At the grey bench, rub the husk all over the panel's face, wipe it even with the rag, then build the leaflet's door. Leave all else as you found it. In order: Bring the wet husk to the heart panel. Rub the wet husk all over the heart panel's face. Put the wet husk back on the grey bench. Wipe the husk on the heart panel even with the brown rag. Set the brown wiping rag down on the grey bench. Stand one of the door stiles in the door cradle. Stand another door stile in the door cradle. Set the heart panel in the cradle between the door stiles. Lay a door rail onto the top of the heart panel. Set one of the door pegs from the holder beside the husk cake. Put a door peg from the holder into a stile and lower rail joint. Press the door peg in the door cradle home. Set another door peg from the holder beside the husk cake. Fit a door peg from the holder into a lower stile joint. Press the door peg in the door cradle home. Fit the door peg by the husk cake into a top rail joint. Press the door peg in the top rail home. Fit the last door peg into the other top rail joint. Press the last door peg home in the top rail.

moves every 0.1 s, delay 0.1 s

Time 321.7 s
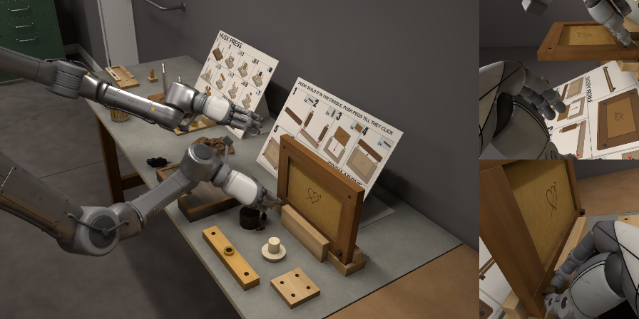C532 R524683489568564535551493414001t517538634i518563635m507549568r489547560e421656426 L509654538587546517464537585054t513484634i525415635m506414635r489413631e371626561

R500499500t501519493
Rt501519493
R499499499t501519493
Rt502519493
Rt502519493
Rt502519493
Rt502518494i502481493
Rt501509497i501491497
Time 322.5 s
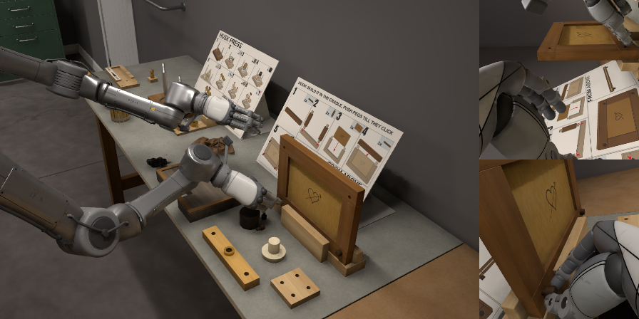C532 R524683489568564536551493414001t517538634i518563635m507549568r489547560e420656426 L509654538587546517464537585054t513484634i525415635m506414635r489413631e371626561

Rt500500499i501500500
Rt500499500i501501500
Ri500501500
Rt500499500
Ri500501500
Rt499497500i499504500
hold
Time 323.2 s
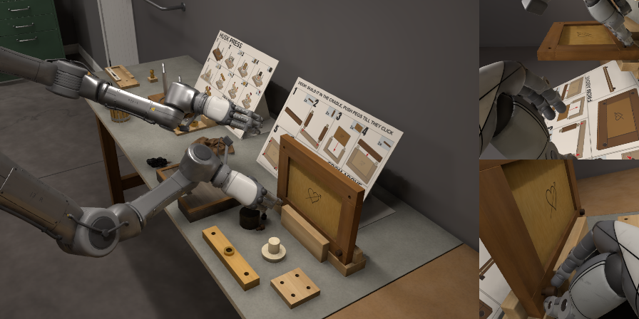C532 R524683489568564535551493414007t516535634i518567636m507549568r489547560e420656426 L509654538587546517464537585054t513484634i525415635m506414635r489413631e371626561

Rm500500502r500499502
Rt500499500m500498504r500498506
R497497499t500499500i499500500m500498508r501497507
R493496498t500499500m500499504r501498507
R490496500t500499500m500500502r500499505
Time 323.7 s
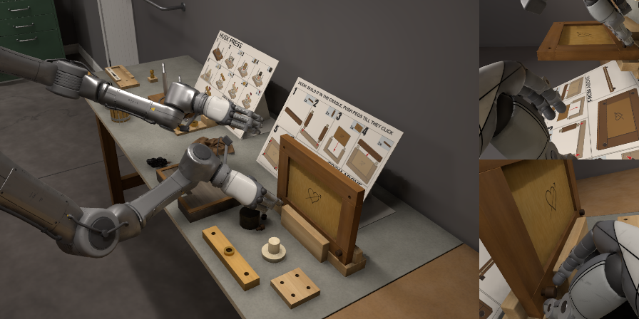C532 R523682489568564536551493414009t516533634i517570636m507547574r489544566e420656426 L509654538587546517464537585054t513484634i525415635m506414635r489413631e371626561

R490497502m500500502r500500504
R490498506
R491499509m500500502
R493500507m500500502
Rm500500502
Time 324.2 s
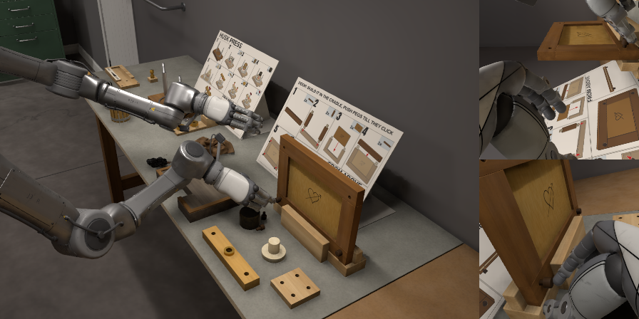C532 R518682492568564536551493414010t516532634i517569636m507547577r489543571e417658427 L509654538587546517464537585054t513484634i525415635m506414635r489413631e371626561

R499499500m500500502
Rm500500502
hold
R500499500
R503500502
R505500503
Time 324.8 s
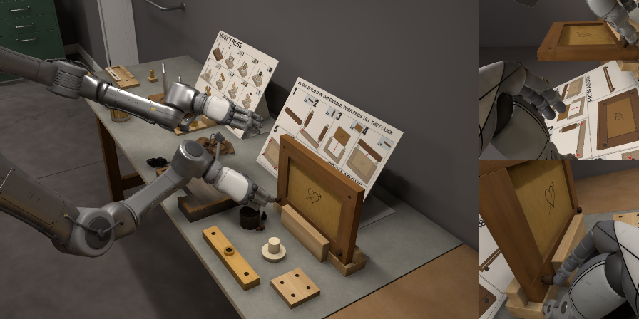C532 R519682492568564535551493414009t516532634i516569636m507547579r489543571e418657428 L509654538587546517464537585054t513484634i525415635m506414635r489413631e371626561

R506500504i500501500
R508500505
R509501506
R508501505
Ri500504501
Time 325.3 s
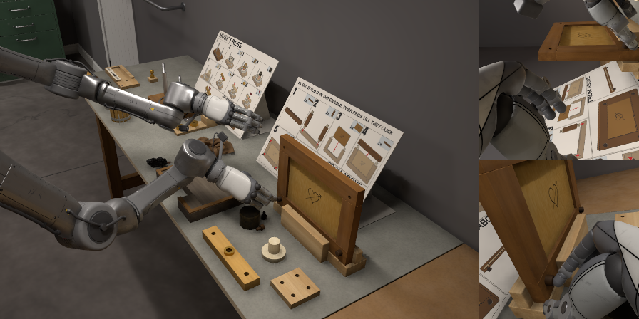C532 R520682493568564534550493414009t516532634i517567635m507547580r489543571e419655431 L508654538587546517464537585054t513484634i525415635m506414635r489413631e371626561

hold
hold
R499501500i499505501
R492500496
R485499490i500504501
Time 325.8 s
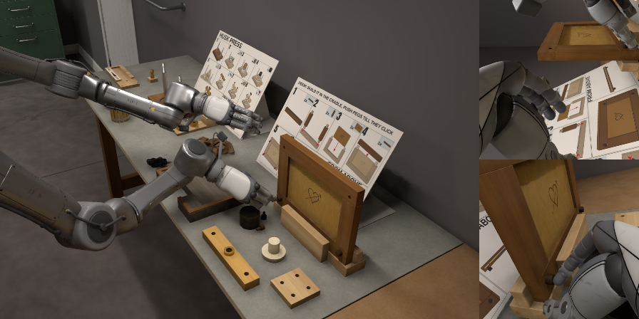C532 R519683493568564535551493414011t516532634i516571635m507547580r489543571e418657429 L509655538587546517463537585054t513484634i525415635m506414635r489413631e371626561

R481495488i500499500
R486495491i500498500
hold
hold
Ri500499500
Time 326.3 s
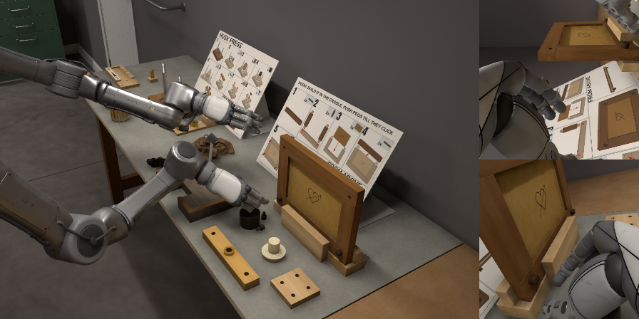C532 R514682490568564536551493414010t516532634i516570636m507547580r489543571e414660425 L509654538587546517464537585054t513484634i525415635m506414635r489413631e371626561

hold
hold
R498498499
R498498499
hold
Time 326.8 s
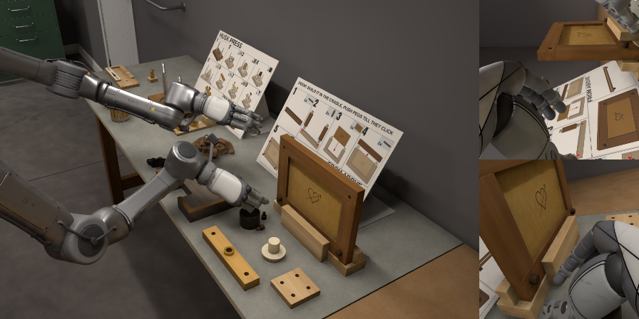C532 R514681490568564536551493414010t516532634i516570636m507547580r489543571e414660425 L509654538587546517464537585054t513484634i525415635m506414635r489413631e371626561

hold
hold
R495489497t499496500i500503500e503499498
R493480495499498500500t499494500i500505500e504500492
R495479493496491501500e508501481
R498483492492484503500e511501472
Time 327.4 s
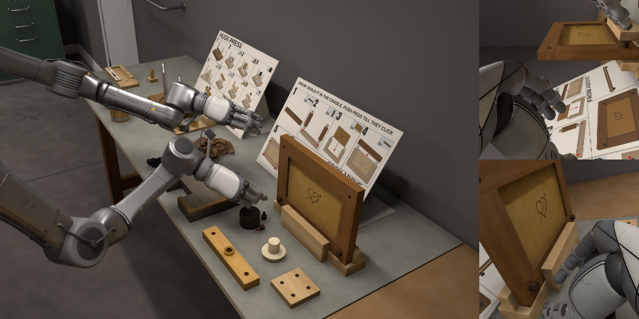C532 R512676489567565537554492416016t515527634i516573636m507547580r489543571e414661423 L509654538587546517464537585054t513484634i525415635m506414635r489413631e371626561

R501487490490479504500e513499467
R502490490489476504500e514497464
R502492491488474504500e517494463
R502494491488474504500e519490463
R502496491488474504500e521486464
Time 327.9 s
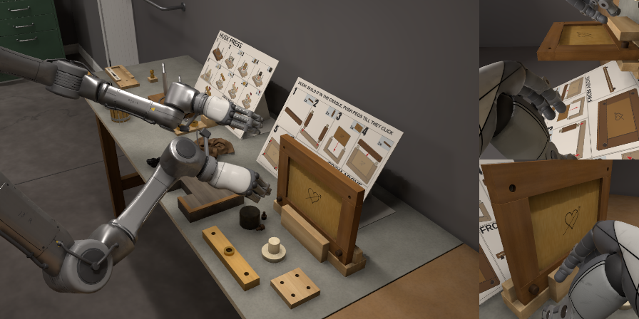C532 R512672484542579546586482452018t515526634i516575636m507547580r489543571e423659401 L509654538587546517464537585054t513484634i525415635m506414635r489413631e371626561

R503498491489474504500e524483465
R503499491489474505500e526479467
R503501492488474505500e527475470
R502503493488474504500e527471473
R502504493488474504500
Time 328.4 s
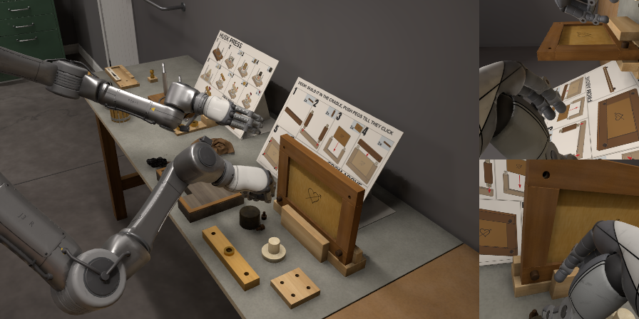C532 R513673480514591540599484502018t515526634i516575636m507547580r489543571e436647384 L509654538587546517464537585054t513484634i525415635m506414635r489413631e371626561

R502506493488475505500
R503507493489475505500
R503510494489475505500
R502512494489477504500
R501515496493484503500
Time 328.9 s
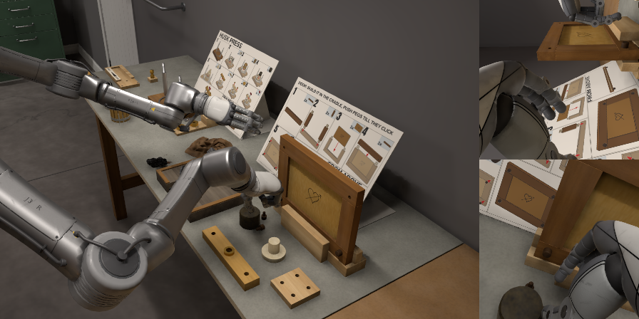C532 R514679476494597522590495544018t515526634i516575636m507547580r489543571e446634377 L509654538587546517464537585054t513484634i525415635m506414635r489413631e371626561

R500517498497492502500
R499519499499497501500
R499518500
R499511500
hold
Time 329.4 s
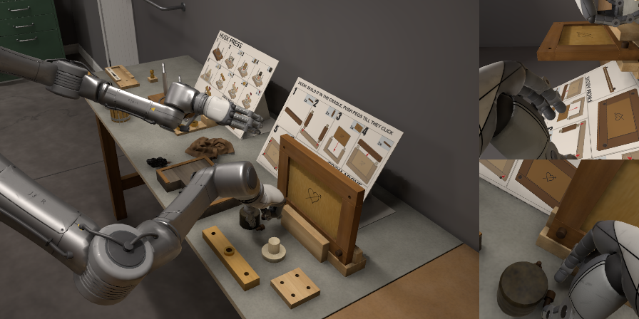C532 R514689475489598516584500554018t515526634i516575636m507547580r489543571e449632379 L509654538587546517464537585054t513484634i525415635m506414635r489413631e371626561

hold
R498499500
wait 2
R499499501
hold
R499498501
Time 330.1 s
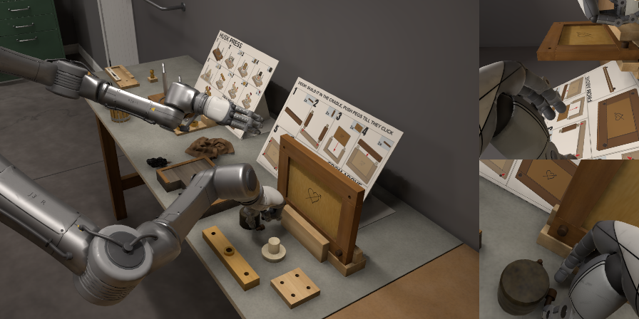C532 R514689475489598516584500554018t515526634i516575636m507547580r489543571e448632379 L509654538587546517464537585054t513484634i525415635m506414635r489413631e371626561

hold
hold
hold
R498503500499501500500
R498507500499502500500
R499508500499503500500
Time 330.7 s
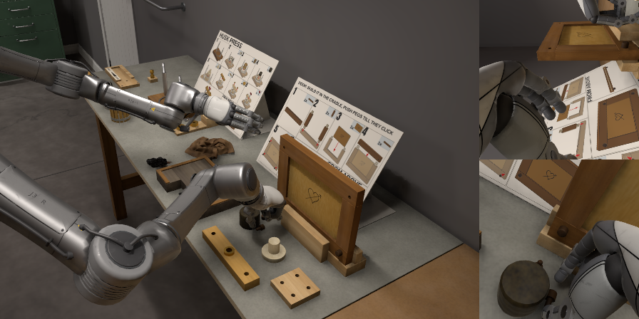C532 R514689475489598516584500554018t515526634i516575636m507547580r489543571e448632379 L509654538587546517464537585054t513484634i525415635m506414635r489413631e371626561

R499507500
R499506500500501500500
R499505500
hold
R498500500
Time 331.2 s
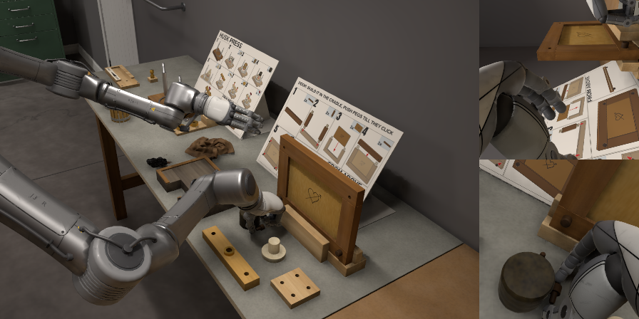C532 R514694475490598516586501551018t515526634i516574636m507547580r489543571e447635381 L509654538587546517464537585054t513484634i525415635m506414635r489413631e371626561

hold
Ri500501500
Rt500502500i500498500
Rt501505500i500495500
hold
Rt501504500i500494499
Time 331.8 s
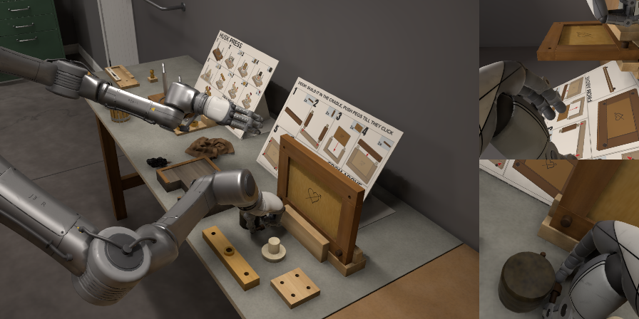C532 R514694475490598516586501551013t515530634i516572636m507547580r489543571e447635381 L509654538587546517464537585054t513484634i525415635m506414635r489413631e371626561

Rt500503500i500493499
Rt500503500i500494500
Rt499500500i500499500
Rt500505499i501496499m500500499r500500498
Rt500506498i501495498m500500496r500500497
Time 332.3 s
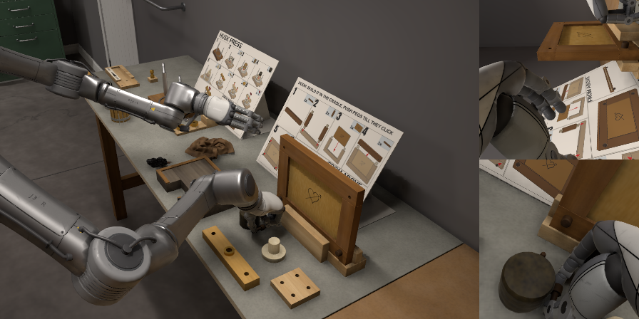C532 R514694475490598516586501551010t515531634i516569636m507547579r489543571e447635381 L509654538587546517464537585054t513484634i525415635m506414635r489413631e371626561

Rt501508498i501493498r500500497
Rt501507498m500500496r500500497
Rt500506499m500500497r500500497
Rt500506499m500500497r500500497
hold
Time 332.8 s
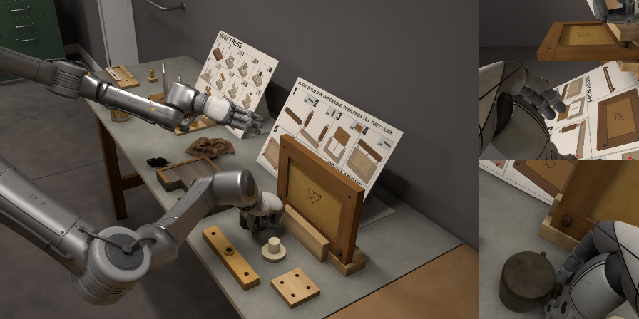C532 R514694475490598516586501551009t516533634i517569635m507547573r490543565e447635381 L509654538587546517464537585054t513484634i525415635m506414635r489413631e371626561

Rt500506499m500501497r500501498
hold
R499498499500501500500
R499497498500502500500t500506499r500501499
R499497497500507500500e499502502
R498497497500511500500
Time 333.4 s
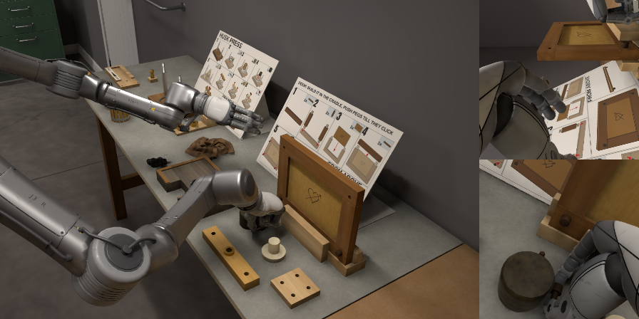C532 R514694475490598516587501550010t516532634i517568635m507548571r489545563e447635381 L509654538587546517464537585054t513484634i525415635m506414635r489413631e371626561

R496498497500514500500
R496499496500516500500
R497499496500517499500
R497499496499517499500
R496499497499517500500
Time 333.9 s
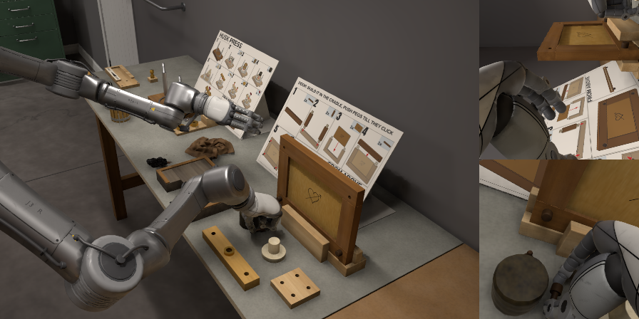C532 R513693472495598519597501522009t516532634i517568635m507548571r489545563e441642383 L509654538587546517464537585054t513484634i525415635m506414635r489413631e371626561

R496499497499516500500
R496500496500516500500
R496499496500517500500
R496499496499517500500e497506514
R497499497499516500500
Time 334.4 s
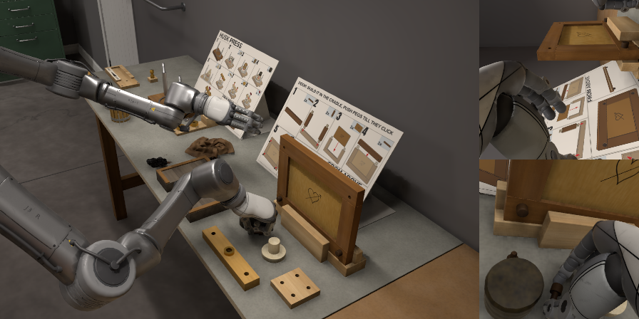C532 R512693470500598519600501494009t516532634i517568635m507548571r489545563e438646387 L509654538587546517464537585054t513484634i525415635m506414635r489413631e371626561

R497499497499516500500
R497499497500516500500
R497499497499516499500
R497500497499514500500
R498500498500509500500
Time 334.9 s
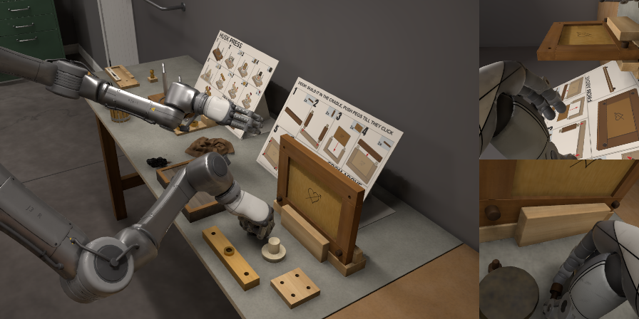C532 R511693468506598518594501465009t516532634i517568635m507548571r489545563e435650393 L509654538587546517464537585054t513484634i525415635m506414635r489413631e371626561

R498501500500504500500
hold
R499499500499500500500
hold
hold
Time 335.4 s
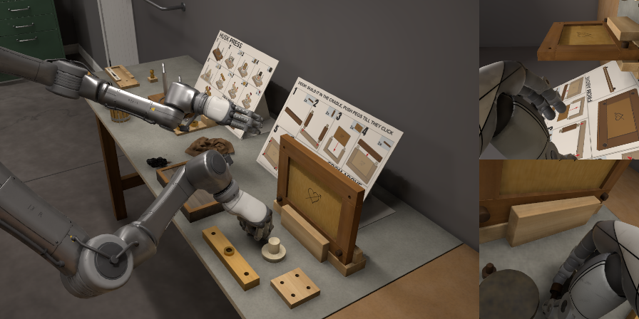C532 R511694468507598517590501457009t516532634i517568635m507548571r489545563e434651396 L509654538587546517464537585054t513484634i525415635m506414635r489413631e371626561

Rt500503499i500497499
Rt500499500i500499500
Ri500501500
hold
Rt500499500i500501500
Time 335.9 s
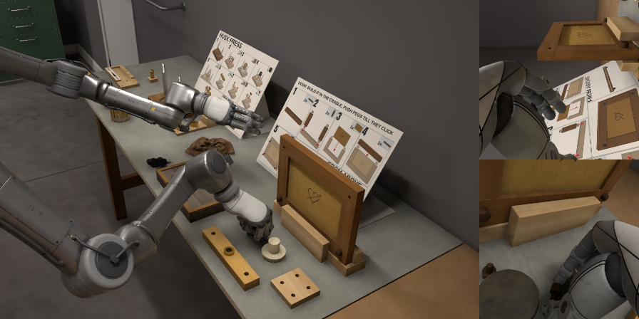C532 R511694468507598517590501457011t515531634i517570635m507548571r489545563e434651396 L509654538587546517464537585054t513484634i525415635m506414635r489413631e371626561

Ri500501500
Rt499494500i500505500m500500501
Ri500506500m500500502r500499504
Rt499495500i500504500r500499506
Rm499500506r500499506
R499497500m499500506r500499504
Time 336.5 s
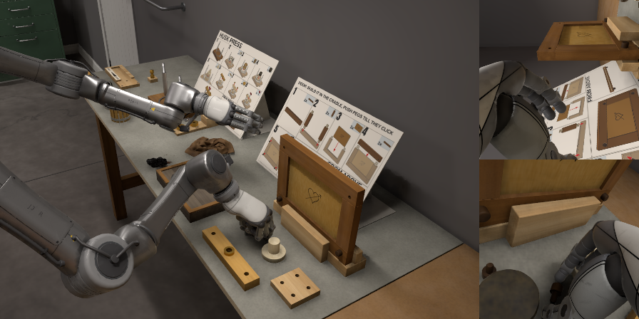C532 R511694468507598517590501457020t514525634i517575635m507548573r490544568e434651396 L509654538587546517464537585054t513484634i525415635m506414635r489413631e371626561

R499494500t500499499m500499505
R498489499t500501500i499499500m500499503
R497485499t500502500m500500502r500500501
R496481498i500499500e505495498
R495477497e506494497
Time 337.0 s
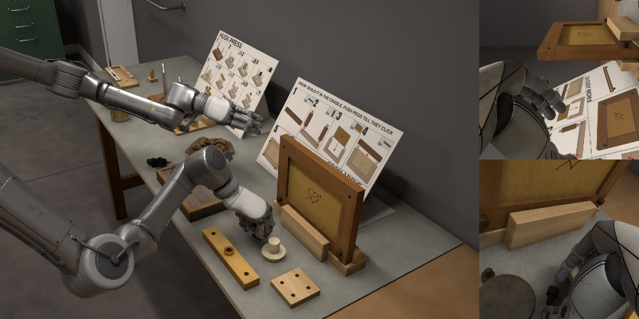C532 R511689467507598517590501457019t515526634i516575635m507547579r490543571e435650395 L509654538587546517464537585054t513484634i525415635m506414635r489413631e371626561

R494474496e506494497
R493472497500500500500
R494478498
R497489499
hold
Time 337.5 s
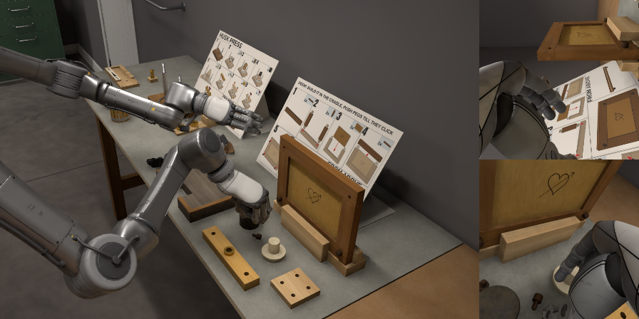C532 R508677466507598517590501457018t515527634i517575636m507547580r490543571e437648393 L509654538587546517464537585054t513484634i525415635m506414635r489413631e371626561

hold
hold
Rt500499500i500501500
Rt498491502i499511502
Rt496479502i499524502
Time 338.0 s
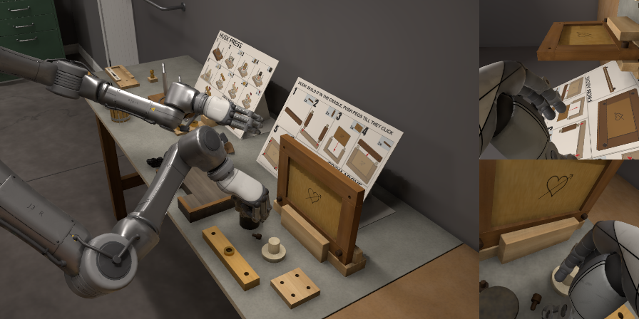C532 R508677466507598517590501457022t514524635i516579636m507547580r490543571e437648394 L509654538587546517464537585054t513484634i525415635m506414635r489413631e371626561

Rt495471499i500530499
Rt496473497i501524497
hold
hold
hold
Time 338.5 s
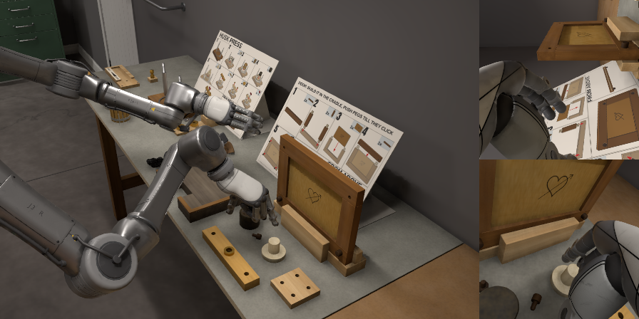C532 R508677466507598517590501457072t509490633i517610635m507547580r490543571e437648394 L509654538587546517464537585054t513484634i525415635m506414635r489413631e371626561

hold
R500500500500487500500t501506501i500497501
R502501500501475500500t501509501i499493501
R502502499501470500500t502511500i500491500e506488468
R502502499502469500500t502510500i500490500
R503501500502469500500t502510498i500491498
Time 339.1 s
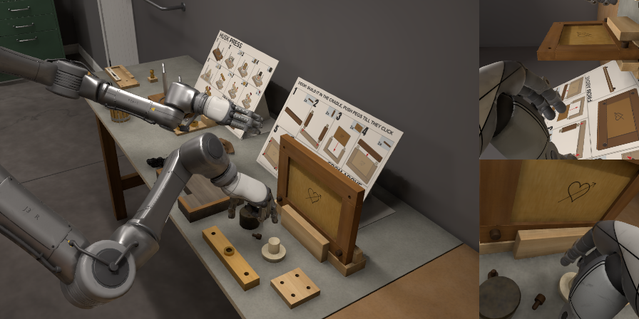C532 R509678466501598518599501485059t510499634i516602636m507547580r490543571e439645385 L509654538587546517464537585054t513484634i525415635m506414635r489413631e371626561

R503501501502470500500t502510495i500491495
R503501501502470500500t503510492i500491492
R503501500502469500500t503510490i500491490
R502500500502469500500t502510493i500491493
R502500501502470500500t502509497i501490497
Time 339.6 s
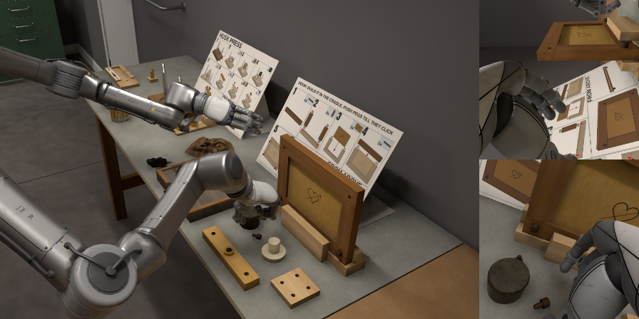C532 R511680467489598517589502546031t514518624i516584625m507547580r490543571e445633371 L509654538587546517464537585054t513484634i525415635m506414635r489413631e371626561

R503501501502470500500t501507499i501490499
R503501501502469500500i501495500
R503500501502469500500i500496500
R503500502501472500500t500503500
R501498502501483500500t499497500i500496499
